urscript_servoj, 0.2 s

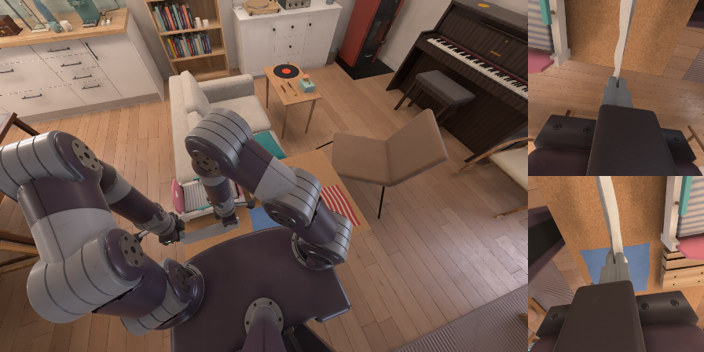R joints -47 39 6 128 1 7 -44, 267 35 220, 0 0 -100, 100 1 0, 2. L joints 13 14 42 127 -7 -2 -96, 265 237 220, -1 -1 -100, -100 -1 1, 2. Torso joints 836. Base. Camera 7 -19 937, 50 -16 -85, -30 -95 0
servoj([-0.8247, 0.6872, 0.1077, 2.2315, 0.0140, 0.1160, -0.7660]) # right
rq_move(249) # right
servoj([0.2307, 0.2365, 0.7271, 2.2180, -0.1252, -0.0325, -1.6685]) # left
rq_move(249) # left
set_torso([0.836])
set_base([0.000, 0.000, 0.0000])

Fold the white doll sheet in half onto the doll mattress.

servoj([-0.8247, 0.6881, 0.1078, 2.2314, 0.0036, 0.1172, -0.7554]) # right
rq_move(255) # right
servoj([0.2314, 0.2352, 0.7266, 2.2167, -0.1243, -0.0290, -1.6693]) # left
rq_move(255) # left
set_base([0.000, 0.000, 0.0001])
